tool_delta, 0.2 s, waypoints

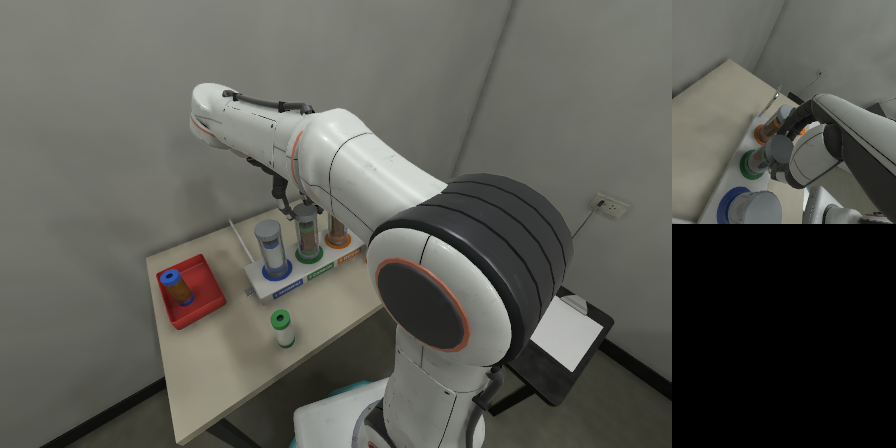R -81 403 506, 0 100 0, 87 0 49, 52, tips 21 30 176, 34 103 178, 8 104 178, -14 57 90, -30 56 81. Camera 609, 0 67 74, 100 0 0

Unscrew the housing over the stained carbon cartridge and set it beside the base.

R500500500500500489485t503539489i498479495m500479494r500500496l501501496
